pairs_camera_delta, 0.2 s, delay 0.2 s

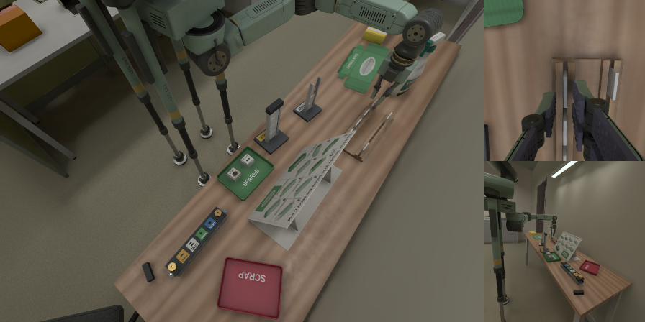R 481 -230 824, 5 47 88, 74 57 -35, 17. Base. Camera 745, -5 -47 -88

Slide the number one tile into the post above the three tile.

position x=+2 y=+13 z=+24 rotation rx=-0.1 ry=-0.1 rz=-0.4 | base forward=+0 left=+0 turn_left=+0.0
